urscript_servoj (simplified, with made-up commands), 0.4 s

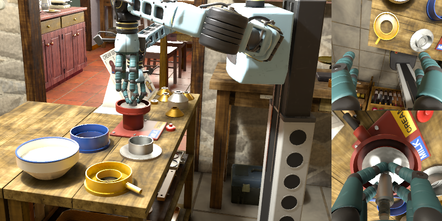R joints 87 48 -103 104 -97 73 107, 467 -178 124, 4 3 -100, -66 75 0, 0, tips 21 -5 127, 19 9 130, -19 8 129, -19 -10 130. L joints 114 62 -100 107 104 -98 135, 447 274 328, 0 0 -100, 0 -100 0, 112, tips 19 66 131, 19 -66 131, -19 -66 131, -19 66 131. Torso joints 693. Base. Camera 342 1397 631, 0 -94 -33, -100 0 2
right: servoj([1.5119, 0.8326, -1.7928, 1.8222, -1.6964, 1.2720, 1.8642])
right: rq_move(255)
right: set_thumb([0.021, -0.005, 0.127])
right: set_index([0.019, 0.009, 0.130])
right: set_middle([-0.019, 0.008, 0.129])
right: set_ring([-0.019, -0.010, 0.130])
left: servoj([1.9977, 1.0844, -1.7389, 1.8654, 1.8216, -1.7129, 2.3541])
left: rq_move(0)
left: set_thumb([0.019, 0.066, 0.131])
left: set_index([0.019, -0.066, 0.131])
left: set_middle([-0.019, -0.066, 0.131])
left: set_ring([-0.019, 0.066, 0.131])
set_torso([0.693])
set_base([0.000, 0.000, 0.0000])

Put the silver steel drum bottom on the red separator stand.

right: servoj([1.5088, 0.8408, -1.7938, 1.8257, -1.7013, 1.2651, 1.8672])
right: rq_move(131)
right: set_thumb([0.019, -0.034, 0.131])
right: set_index([0.019, 0.034, 0.131])
right: set_middle([-0.019, 0.033, 0.131])
right: set_ring([-0.019, -0.033, 0.131])
left: servoj([1.9967, 1.0832, -1.7394, 1.8626, 1.8213, -1.7125, 2.3524])
